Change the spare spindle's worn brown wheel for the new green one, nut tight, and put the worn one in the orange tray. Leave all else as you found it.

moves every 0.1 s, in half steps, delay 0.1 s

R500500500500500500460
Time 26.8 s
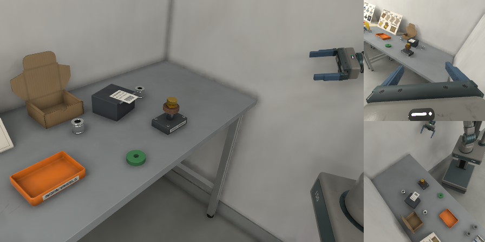C533 R620574468407528522513468594110e677506384

R490502500499502498460
R476502499496506498469
R446504498490512498500
R419508496485520494500
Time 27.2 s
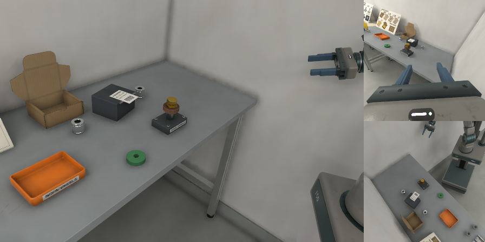C533 R617575468407529524515470594064e676505384

R398510496481524492500
R391510494480528491500
R391512494478528492500e427472480
R391512494478528492500e432478483
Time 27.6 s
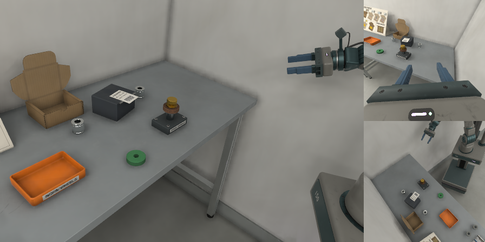C533 R596577467414538535530481593064e662498381

R391512494479528494500e439484488
R391512494481528492500e442488493
R393512492481528492500e452494501
R397510494481526492500
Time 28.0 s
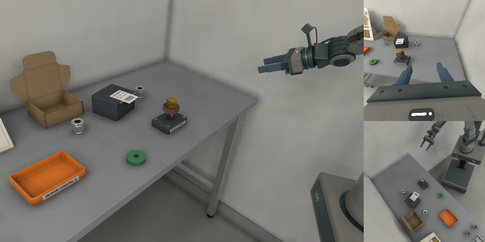C533 R574580465424548545547493588064e650495379

R412510494482522494500
R438506494486516496500
R466504497493510498500
hold
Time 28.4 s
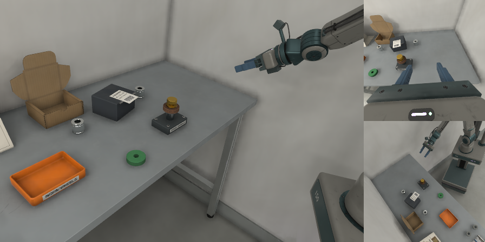C533 R558582464433556549559500581064e643495382

hold
R501498502
hold
hold
R500500500497502500500
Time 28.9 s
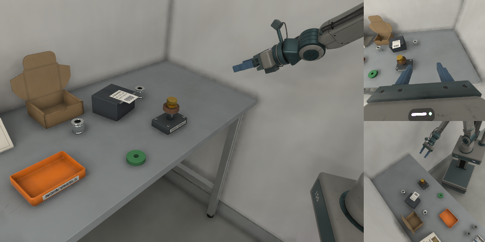C533 R558582464433556550560500580064e641495382

R500500503496504501500
R499498506494508505500
R498498510491510508500
R499498511486514509500
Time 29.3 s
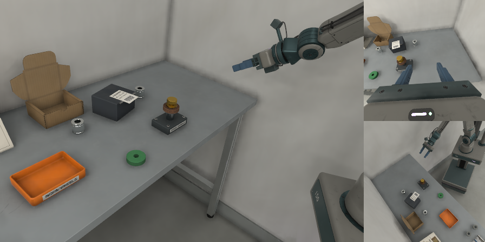C533 R557582464434556550562503578064e641495382

R499498514483518511500e500502510
R500498516480522514500e495502507
R497498518477524516500e495502509
R498500520476526517500e496504511
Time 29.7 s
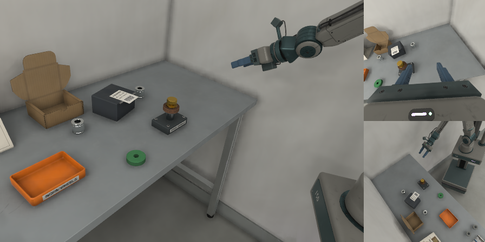C533 R557581467435557551569514571064e642495384

R499500521472530520500e496504514
R497500521469532523500e496504514
R496500524468536524500
R496502524466538525500
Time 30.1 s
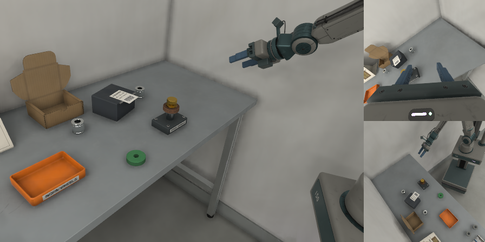C533 R557581471438558553578539549064e641496387

R495502525463542525500
R498504525460544527500
R495506525459546531500
R493508524459550531500
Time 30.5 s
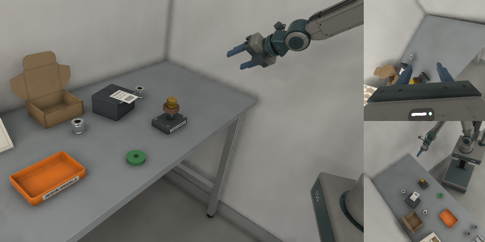C533 R556582476443561554578561512064e640498391

R491510523457552533500e478506518
R489510522455554534500e484510521
R493512524454558535500e486510524
R491514520454560535500e479510522
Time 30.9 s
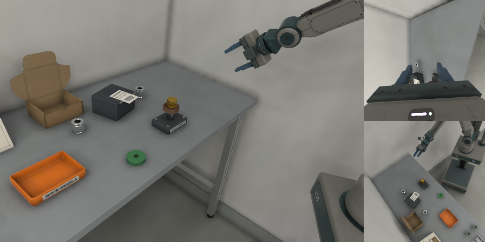C533 R554584481448565555557574466064e637499395

R486516517454562535500e477510522
R484518516451564535500
R485518513451566535500
R483520511453568534500e471512518
